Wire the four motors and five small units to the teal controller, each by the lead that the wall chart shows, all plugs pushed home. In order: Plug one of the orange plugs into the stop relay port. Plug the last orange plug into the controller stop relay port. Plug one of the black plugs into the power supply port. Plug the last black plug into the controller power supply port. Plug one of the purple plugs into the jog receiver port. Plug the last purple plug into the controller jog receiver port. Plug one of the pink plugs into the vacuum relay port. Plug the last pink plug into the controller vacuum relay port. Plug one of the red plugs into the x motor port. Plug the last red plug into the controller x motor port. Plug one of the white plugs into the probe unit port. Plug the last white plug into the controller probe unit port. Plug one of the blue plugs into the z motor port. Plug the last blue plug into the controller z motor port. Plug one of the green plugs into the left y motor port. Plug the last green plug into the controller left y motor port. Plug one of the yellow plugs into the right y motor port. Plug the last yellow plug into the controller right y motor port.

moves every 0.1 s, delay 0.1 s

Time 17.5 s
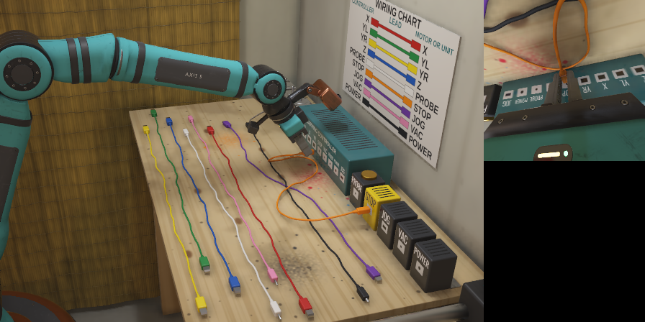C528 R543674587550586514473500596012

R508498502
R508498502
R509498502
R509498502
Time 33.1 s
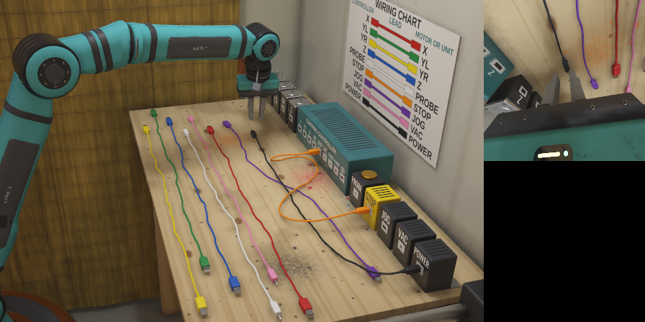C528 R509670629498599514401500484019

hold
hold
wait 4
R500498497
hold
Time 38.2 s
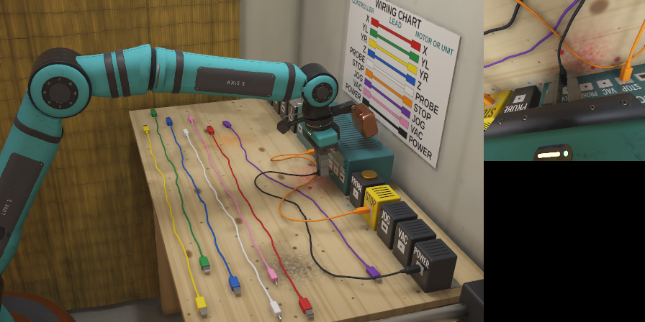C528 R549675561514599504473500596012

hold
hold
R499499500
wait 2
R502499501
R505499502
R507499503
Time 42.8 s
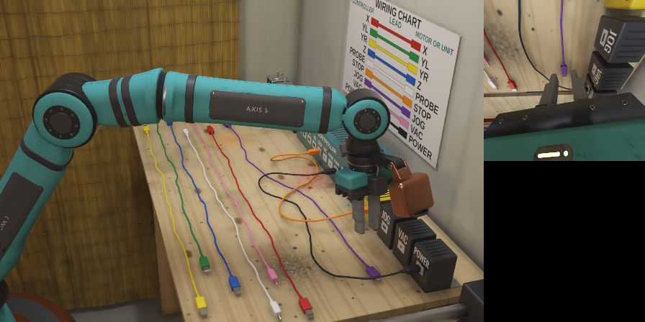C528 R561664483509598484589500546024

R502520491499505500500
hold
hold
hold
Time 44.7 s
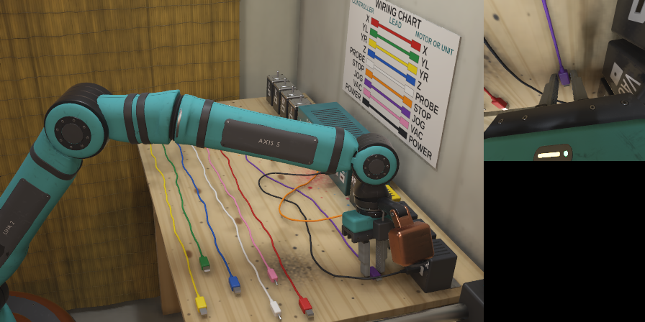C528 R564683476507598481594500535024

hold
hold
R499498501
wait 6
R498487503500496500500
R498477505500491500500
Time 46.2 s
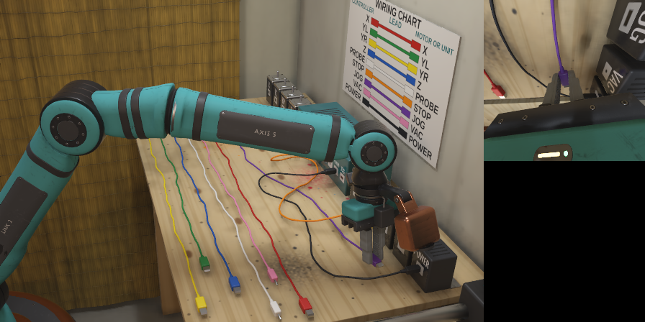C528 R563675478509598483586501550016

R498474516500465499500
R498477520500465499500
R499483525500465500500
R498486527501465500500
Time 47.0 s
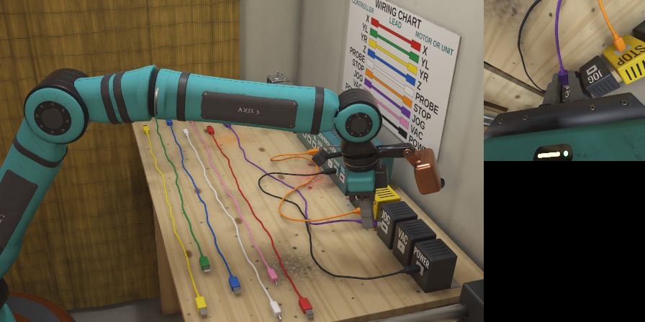C528 R562664491519598496521500598016

R502516521500468500500
R506521515501471500500
R510523510501480500500
R511522506
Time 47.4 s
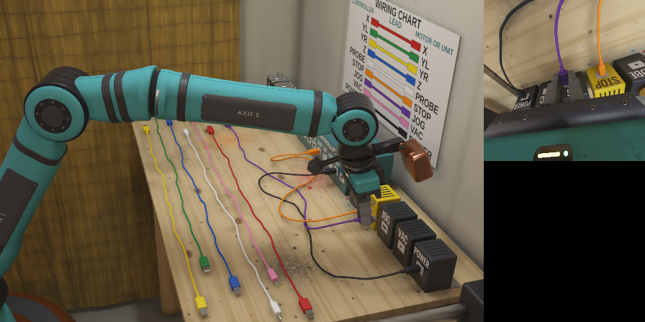C528 R563668499519598503483501598016

R507515504
hold
hold
R499498500
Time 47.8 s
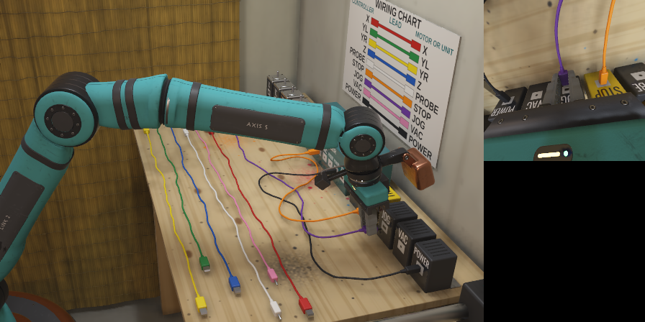C528 R566675500519598505474500596016

hold
R499498500500499500500
R499498501
R500498501
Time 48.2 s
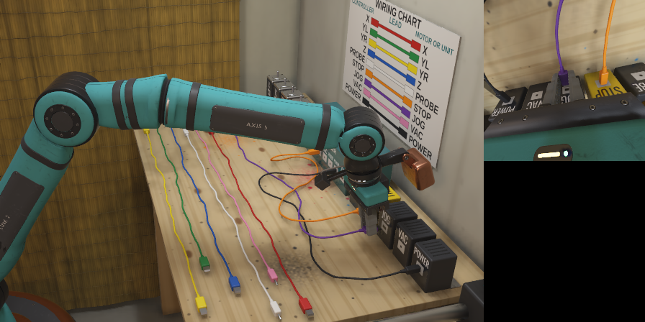C528 R566675500519598505473500596016

R503499502
R506500502
R508499503
R508499503
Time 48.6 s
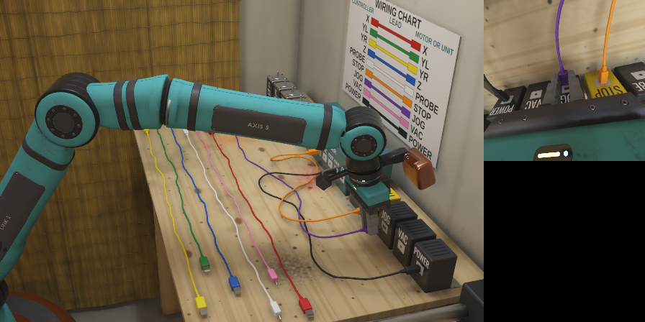C528 R567675501519598506473500596016

R507498503
R507498503
R508498504
R508498503
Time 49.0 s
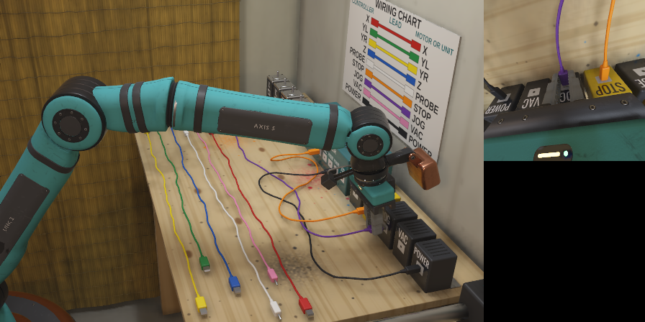C528 R569675501518598506473499596016

R507498503
R502498502
R499498501
R497498500
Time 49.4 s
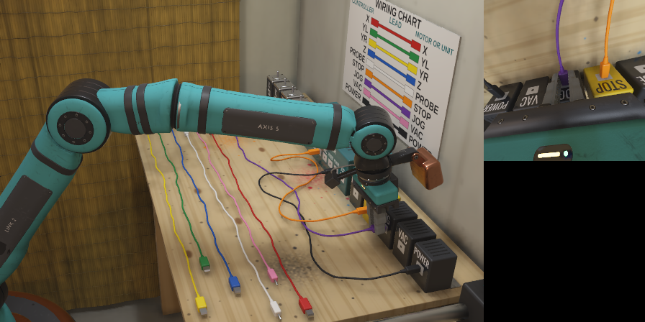C528 R570675501517598505473500596016

hold
hold
hold
R498498501500500500510
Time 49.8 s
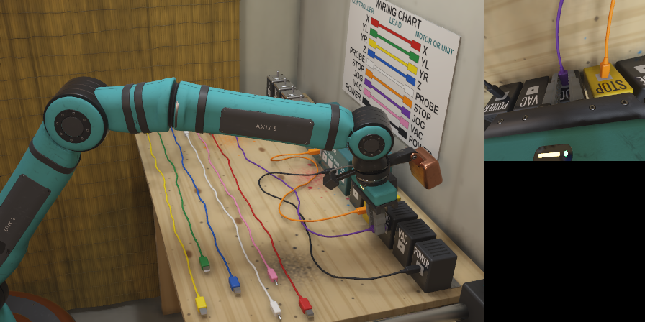C528 R570675501519598506473500596016

R498498501500500500507
hold
hold
R497492501
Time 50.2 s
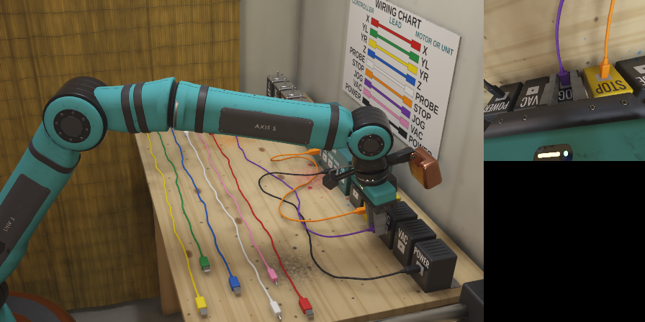C528 R570675501519598506473500596023

R495480501499499500500
R488469508499495500500
R481463520500490500500
R472468537500485500500
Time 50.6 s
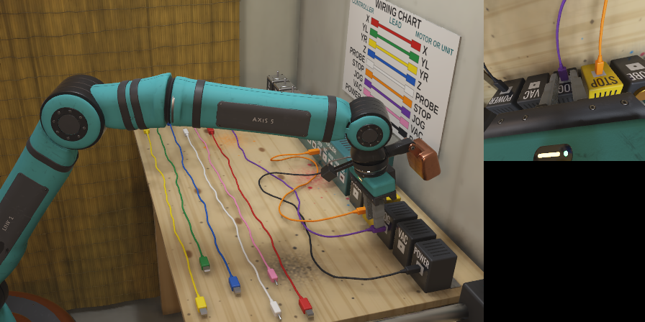C528 R568669502519598506470500596023

R466476553500481501500
R462486564499479501500
R460493571500477501500
R460497573500477501500
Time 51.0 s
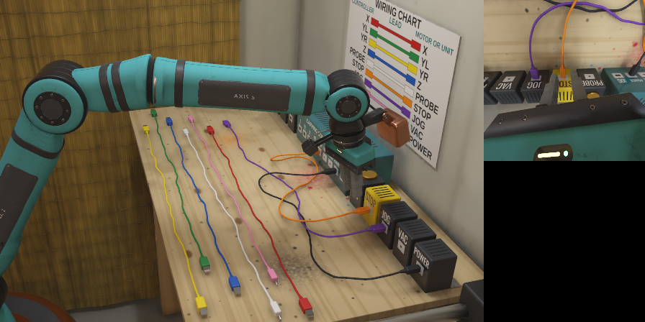C528 R556661523516598509447501585023

R459499574500477501500
R459499574500477501500
R459499574500477501500
R460499573500477501500
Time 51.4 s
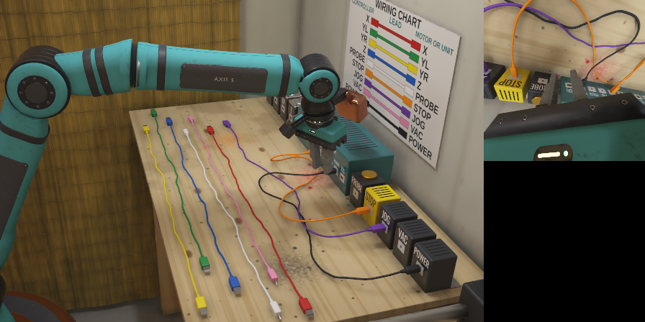C528 R544661544513598512429501570023

R460499573500477501500
R460499573500477501500
R460498574501477501500
R460498574501477500500
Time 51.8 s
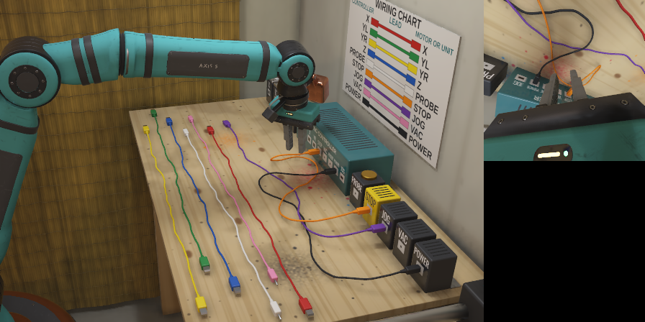C528 R531661569509599514413501548023

R460499574501477500500
R460499573500477500500
R460499573500477501500
R460499573500477501500
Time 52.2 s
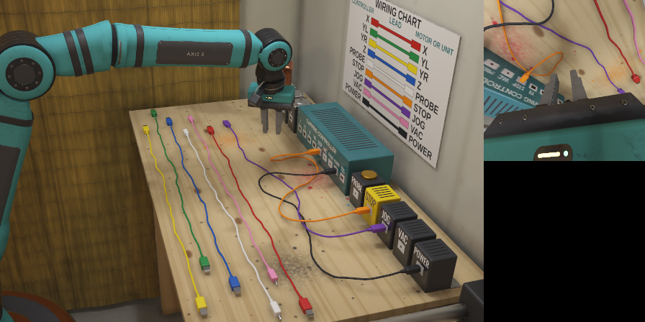C528 R516661597504599515402501520023

R460499573500477501500
R460499573500477501500
R460499572500477500500
R462500570500478500500
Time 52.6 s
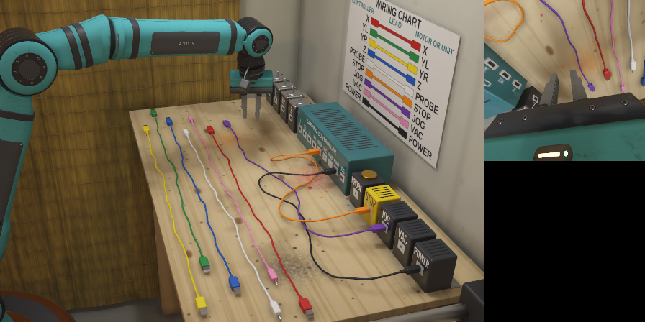C528 R502661622499599515400500493023

R465503565500479500500
R469509556500482501500
R475516546500484501500
R482521533501488501500
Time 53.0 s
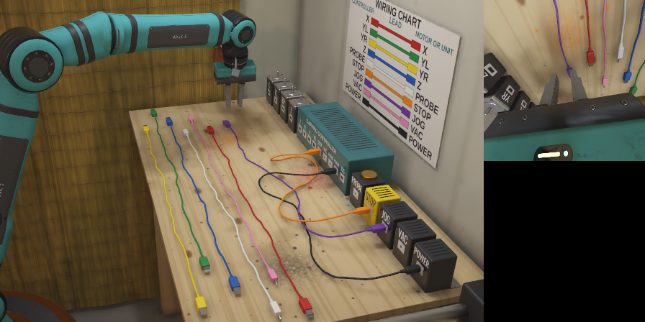C528 R493663640496599514404500473023

R489525521501492500500
R494521510501496500500
hold
hold
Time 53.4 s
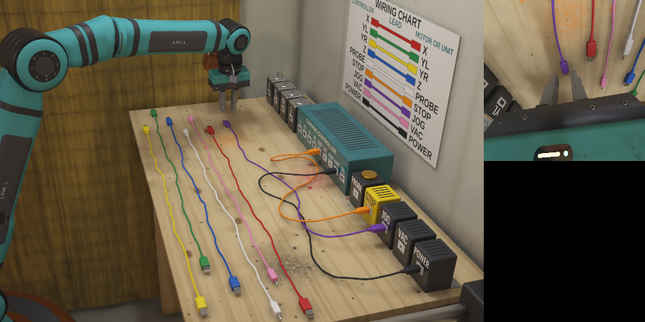C528 R489672648495599514407500464023

hold
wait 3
R500499497
hold
hold
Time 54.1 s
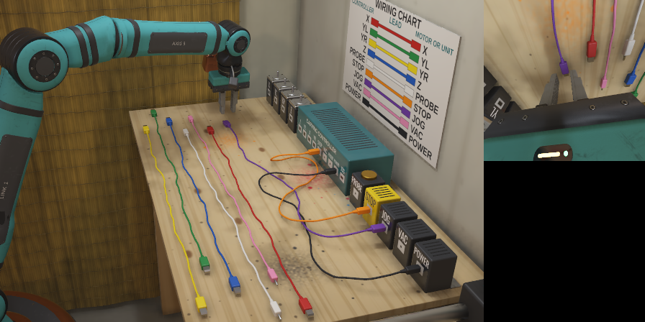C528 R489672647495599514407500464023

hold
hold
R499510503500499500500
R498522506
R497529507
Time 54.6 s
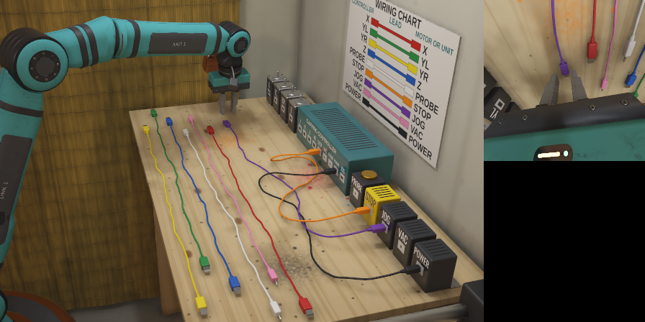C528 R489673648495599514407500463023

R497526504500499500500
R498517502
R498510500
R499505500
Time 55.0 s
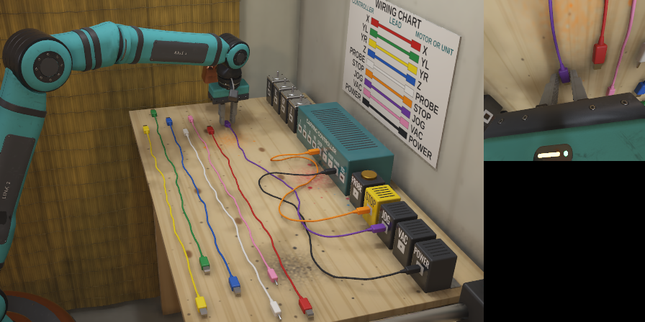C528 R488682650494599514407500462023

R499501499500500500477
hold
hold
hold
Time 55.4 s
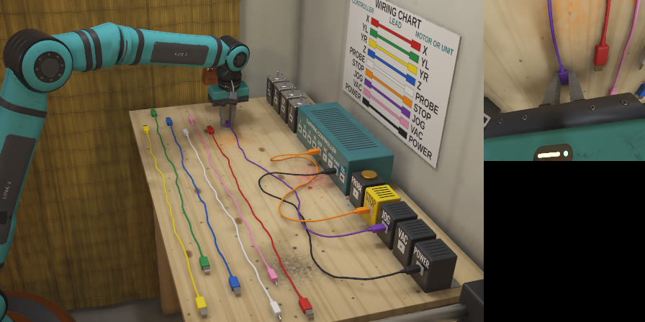C528 R488683650494599514407500462016

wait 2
R500485497500503500500
R502473493500506500500
R509460481500513500500
R517459467500519500500
R528466450500526500500
